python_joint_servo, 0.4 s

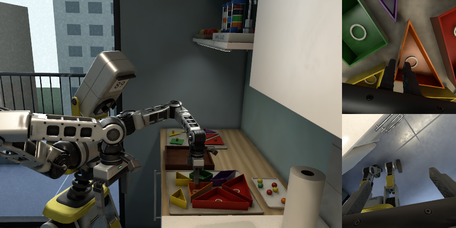R joints -9 130 29 124 -48 81 -136, 312 -254 234, 0 0 -100, 0 -100 0, 110. L joints 104 64 -112 115 -87 77 -104, 397 268 53, 2 -5 -100, 44 -90 5, 15. Torso joints 420. Base. Camera 736 -854 697, -37 89 -27, 92 39 2
right.servo_j([-0.151, 2.267, 0.506, 2.172, -0.842, 1.406, -2.366])
right.gripper.move(0.110)
left.servo_j([1.822, 1.117, -1.949, 2.013, -1.525, 1.338, -1.819])
left.gripper.move(0.015)
torso.move(0.420)
base.move(0.000, 0.000, 0.000)

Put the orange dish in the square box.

left.servo_j([1.795, 1.114, -1.959, 2.009, -1.549, 1.310, -1.817])
